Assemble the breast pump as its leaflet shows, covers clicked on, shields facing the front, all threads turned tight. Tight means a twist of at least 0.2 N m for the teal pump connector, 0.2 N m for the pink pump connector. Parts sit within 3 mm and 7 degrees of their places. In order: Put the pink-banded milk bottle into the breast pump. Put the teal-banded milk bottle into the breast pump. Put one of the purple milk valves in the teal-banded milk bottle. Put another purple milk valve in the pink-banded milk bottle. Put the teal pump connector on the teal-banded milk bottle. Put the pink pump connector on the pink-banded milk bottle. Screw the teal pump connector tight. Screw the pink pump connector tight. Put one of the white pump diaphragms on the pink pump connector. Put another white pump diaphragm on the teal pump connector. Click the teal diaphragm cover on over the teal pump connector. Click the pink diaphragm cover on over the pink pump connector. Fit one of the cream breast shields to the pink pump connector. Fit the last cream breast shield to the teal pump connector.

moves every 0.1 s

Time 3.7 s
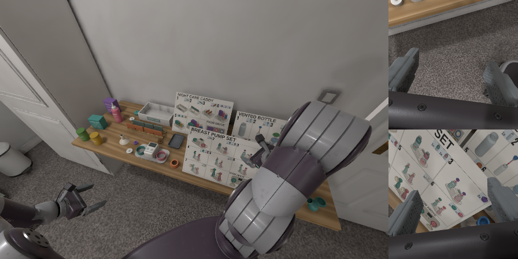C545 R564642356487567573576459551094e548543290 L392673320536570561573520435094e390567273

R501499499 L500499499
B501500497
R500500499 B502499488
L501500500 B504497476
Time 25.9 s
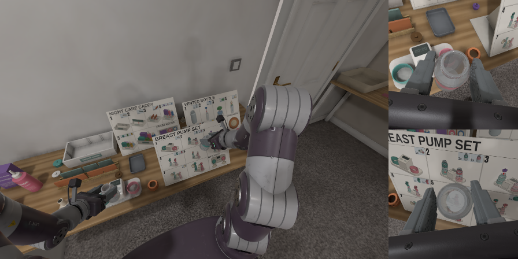C545 R513641373448564557574500567050e538544307 L413652317510564576599500486050e418548263

R500524499e500524502 L500523499e499524501
R501518499e500521497 L500519499e503521498
R501511499e499515494 L500512499e506514496
L501504499
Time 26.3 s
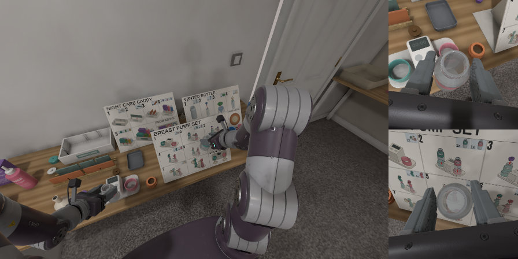C545 R513641373448564557574500567050e538544306 L413651317510564576599500486050e418547262

hold
R500499499
hold
hold
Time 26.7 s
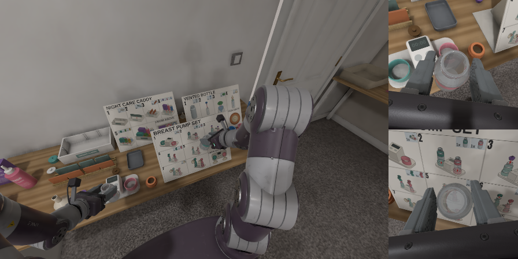C545 R513640373448564557574500567050e537543306 L413651317510564576599500486050e419547262

L500504499
L501510498
Re500500501 L501517498e492515507
Re500500502 L501521499e490519509
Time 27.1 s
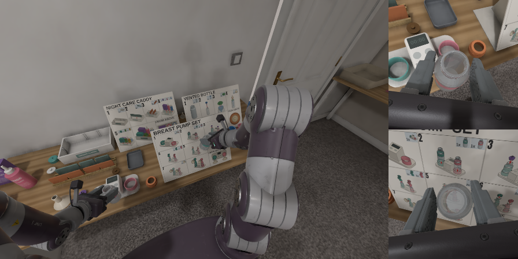C545 R513640373448564557574500567050e537543306 L413655317511564576599500486050e416550265

L501518499
L501512498
L500506498
hold
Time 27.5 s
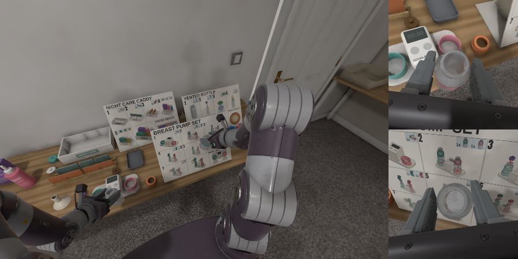C545 R513640373448564557574500567050e538543306 L413661317510564576599500486050e413555267

hold
hold
L502500507
L502501516
L503502527
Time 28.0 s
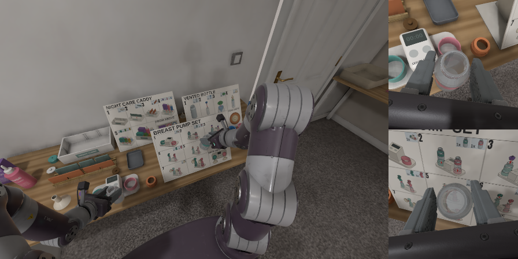C545 R513640373448564557574500567050e537543306 L414661320511564576599500486050e414556270

L504502537
L505503541
L505503540
L504508530
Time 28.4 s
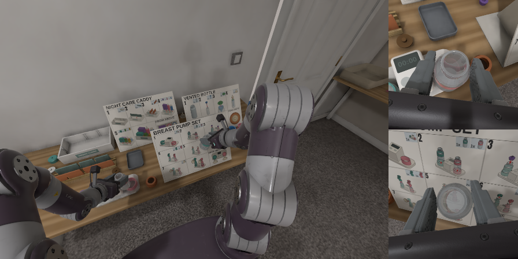C545 R513640373448564557574500567050e537543306 L416663337511564576599500486050e418559280

L502513519
L500518508
L500520501
L500519498
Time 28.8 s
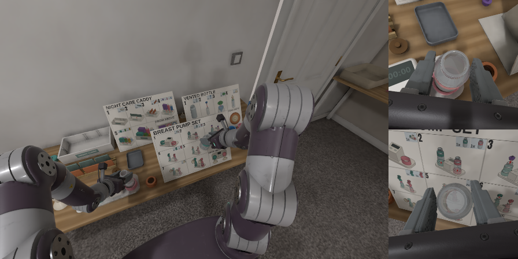C545 R513640373448564557574500567050e538543306 L416671343511564576599500486050e417566286

L500517498
L500515498
Re500500501 L500514498e499513502
Re500500502 L500511498e501511499
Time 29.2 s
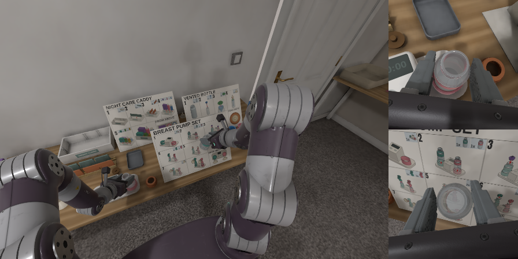C545 R513640373448564557574500567050e538543306 L416678342510564576599500486050e415573289

Re500500502 L500506499e501507499
L500503498e500503500
Le500502501
hold
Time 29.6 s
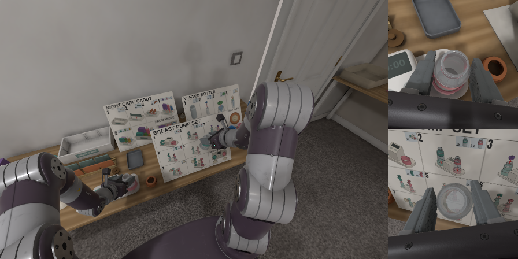C545 R513640373448564557574500567050e537542307 L416679343511563577599500486050e415574289

hold
L500502499499500500514
Re500500501 L500501499e503500497
L500497498e505497494
